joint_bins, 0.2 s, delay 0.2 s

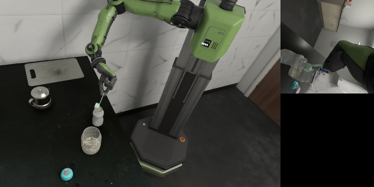R joints -36 84 94 43 -18, 450 -381 185, 90 18 -40, -21 98 -3, 0, tips 16 38 124, 17 51 125, 6 45 63, -10 43 56. Torso joints 793. Camera 1062 -134 854, -72 -10 -69, -31 93 19

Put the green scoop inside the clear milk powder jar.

118 142 128 129 103 0 128 128 128 128 128 128 128 128 128 128 128 128 128
